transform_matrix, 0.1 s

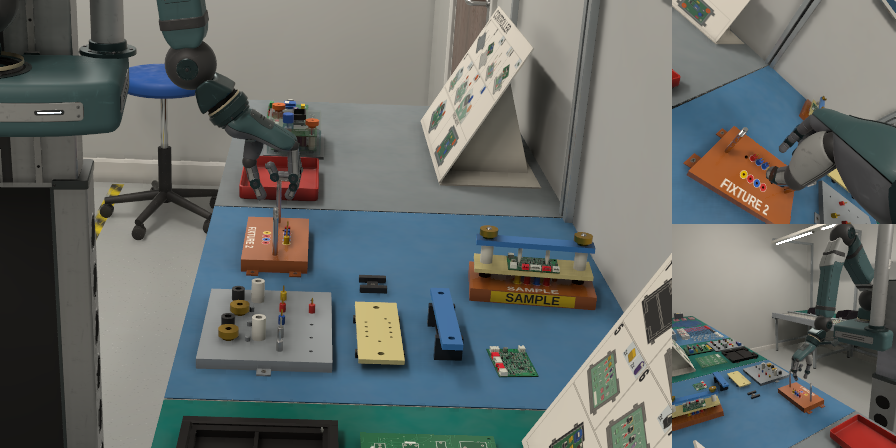R 102 433 97, -1 7 -100, 16 98 6, 15, tips 15 26 124, 15 69 126, 7 44 74. Base. Camera 1737 320 679, -93 12 -36, 11 99 4
matrix: -0.987 0.161 -0.011 0.102 0.160 0.985 0.067 0.433 0.022 0.064 -0.998 0.097; gripper: 0.015; thumb: 0.015 0.026 0.124; index: 0.015 0.069 0.126; middle: 0.007 0.044 0.074
base: 0.000 0.000 0.000

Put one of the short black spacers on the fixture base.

matrix: -0.955 0.295 -0.038 0.138 0.291 0.953 0.083 0.423 0.061 0.068 -0.996 0.113; gripper: 0.014; index: 0.015 0.068 0.125; middle: 0.006 0.044 0.074
